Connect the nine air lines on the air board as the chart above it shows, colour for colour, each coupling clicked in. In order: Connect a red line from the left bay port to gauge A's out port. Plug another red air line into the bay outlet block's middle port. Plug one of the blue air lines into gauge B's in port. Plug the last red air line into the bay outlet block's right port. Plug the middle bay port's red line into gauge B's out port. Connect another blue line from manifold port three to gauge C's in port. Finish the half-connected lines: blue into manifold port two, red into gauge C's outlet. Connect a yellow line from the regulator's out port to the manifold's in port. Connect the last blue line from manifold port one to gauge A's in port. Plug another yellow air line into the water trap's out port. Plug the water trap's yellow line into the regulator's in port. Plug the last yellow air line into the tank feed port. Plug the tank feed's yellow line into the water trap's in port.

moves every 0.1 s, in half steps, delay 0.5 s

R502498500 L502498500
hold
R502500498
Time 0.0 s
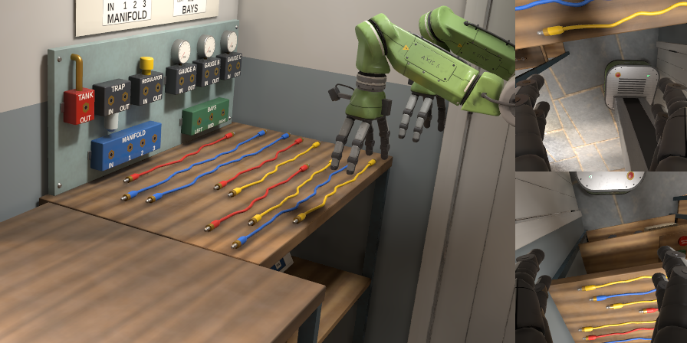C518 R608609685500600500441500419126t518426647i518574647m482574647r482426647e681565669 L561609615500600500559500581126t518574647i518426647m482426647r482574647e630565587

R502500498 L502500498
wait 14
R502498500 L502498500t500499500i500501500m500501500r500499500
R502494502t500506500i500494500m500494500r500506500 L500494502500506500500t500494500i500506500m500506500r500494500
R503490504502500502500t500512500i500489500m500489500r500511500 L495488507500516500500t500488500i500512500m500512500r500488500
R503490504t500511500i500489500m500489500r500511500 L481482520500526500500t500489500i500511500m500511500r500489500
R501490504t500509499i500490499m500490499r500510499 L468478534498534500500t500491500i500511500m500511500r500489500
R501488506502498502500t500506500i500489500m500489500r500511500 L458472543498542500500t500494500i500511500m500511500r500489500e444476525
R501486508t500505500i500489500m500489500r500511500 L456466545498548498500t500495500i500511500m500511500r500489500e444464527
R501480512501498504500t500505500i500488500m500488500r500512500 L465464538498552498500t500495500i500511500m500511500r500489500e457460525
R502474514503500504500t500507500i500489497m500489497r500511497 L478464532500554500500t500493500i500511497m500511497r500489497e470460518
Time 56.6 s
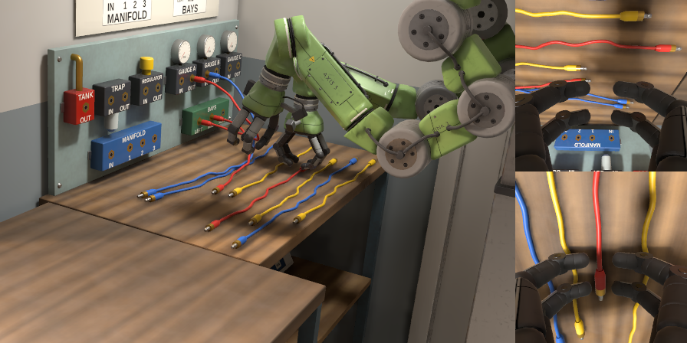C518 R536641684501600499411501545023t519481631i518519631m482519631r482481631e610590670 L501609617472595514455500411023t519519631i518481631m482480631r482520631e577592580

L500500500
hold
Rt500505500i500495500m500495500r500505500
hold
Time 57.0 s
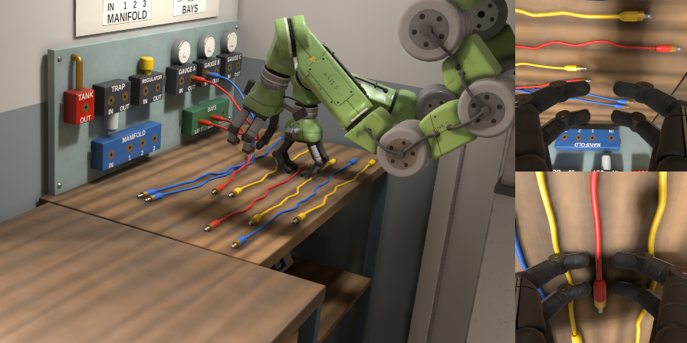C518 R536644684500600500411500545023t519481630i518519630m482519630r482481630e611591670 L501609617472595514455500411023t519519631i518481631m482480631r482520631e577592580

Ri500495500
Rt500504500i500495500m500495500r500505500
R500504500i500495500m500495500r500505500
Rt500504500i500495500m500495500r500505500
Rt500504500i500495500m500501500r500501500
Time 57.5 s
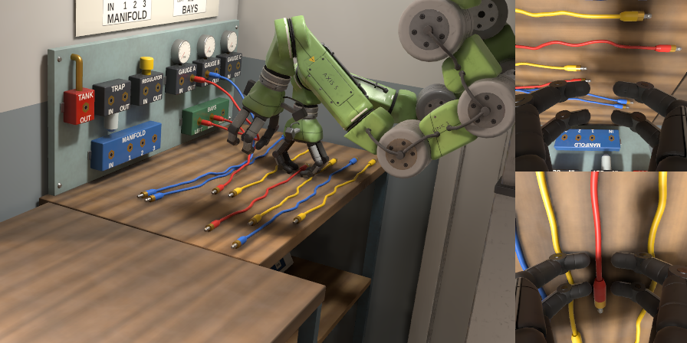C518 R536644684500600500411500545017t519483631i518516630m482516630r482483630e611591670 L501609617472595514455500411023t519519631i518481631m482480631r482520631e577592580

Rt500504500i500495500
Rt500504500i500495500
Rt500504500i500495500
Rt500500499i500494500
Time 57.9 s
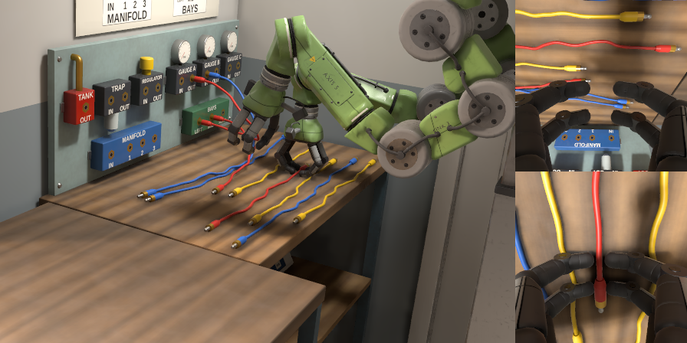C518 R536644684500600500411500545009t519486631i518511630m482512631r482484631e611591670 L501609617472595514455500411023t519519631i518481631m482480631r482520631e577592580

Rt500507495i500489493m500489494r500511494
Rt500515490i500479484m500478486r500522486
Rt500522484i500472474m500472477r500530477
Ri500473475m500474479r500529478
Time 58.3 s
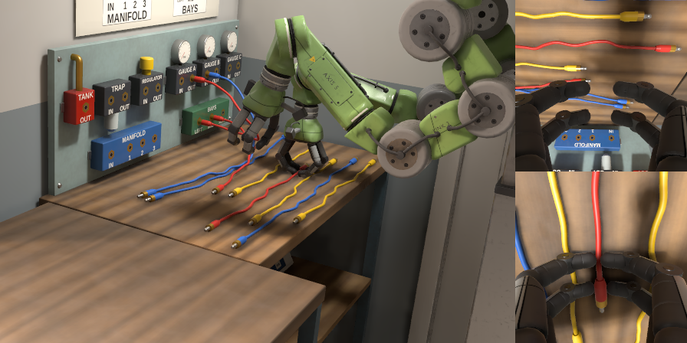C518 R536644684500600500410500545003t519488632i518507631m482514631r482484631e611591670 L501609617472595514455500411023t519519631i518481631m482480631r482520631e577592580

Rt499520485m500475481r500529479
Ri500473477
hold
hold
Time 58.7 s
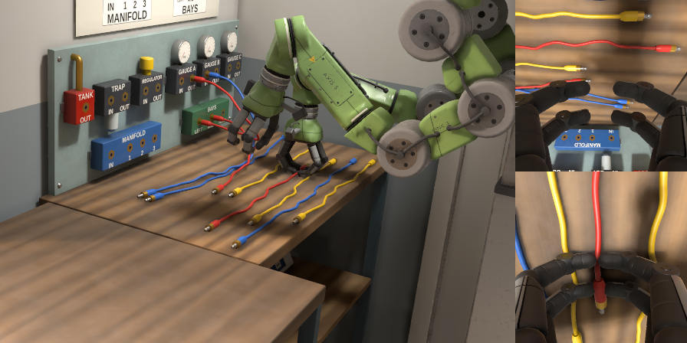C518 R536644684500600499411500545000t519489630i518505630m482510629r482486629e611591670 L501609617472595514455500411023t519519631i518481631m482480631r482520631e577592580

R500494500
R500482502
R500460504500498500500r500529480
R499436506500496502500e492480503
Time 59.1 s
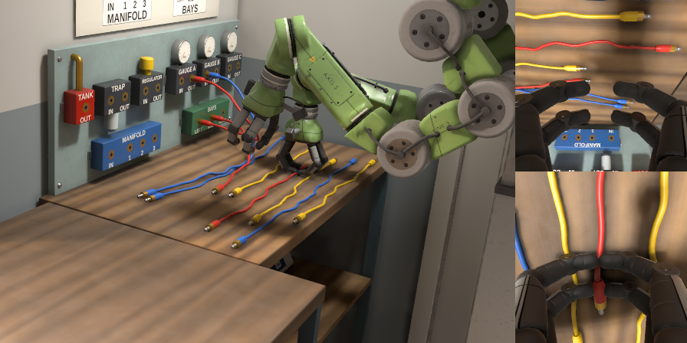C518 R536644684500600500411500545000t518490630i518505629m482509628r482486629e611591670 L501609617472595514455500411023t519519631i518481631m482480631r482520631e577592580

R496412516503488510500e494488503
R490398529506478517500e495492505
R480394544508466517500e480480512
R471394559509456511500e457472521
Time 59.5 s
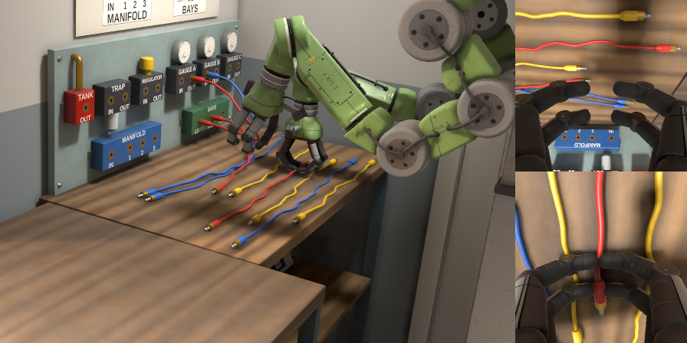C518 R535640685500600500410500544000t518490630i518505629m482509628r482486629e610589670 L501609617472595514455500411023t519519631i518481631m482480631r482520631e577592580

R465406574512446501500e434462532
R457416585515438496500
R455424589517436496500
R456430591518434498500i500473477
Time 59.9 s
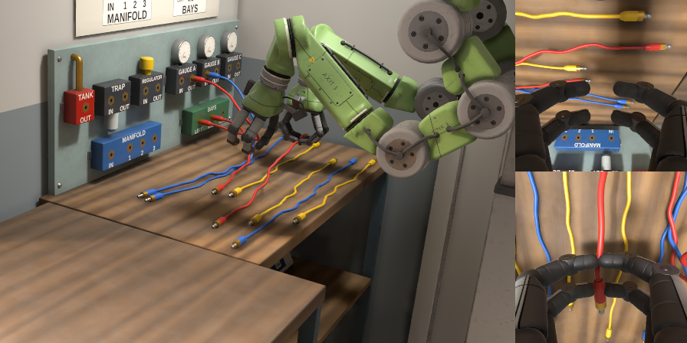C518 R533619691489599503405489529000t518491630i518505629m482509628r482486629e608586671 L501609617472595514455500411023t519519631i518481631m482480631r482520631e577592581

R456438591515432492500
R454452591512430483500m500474481
R455478589508432481500
R457508585506436481500e433470552
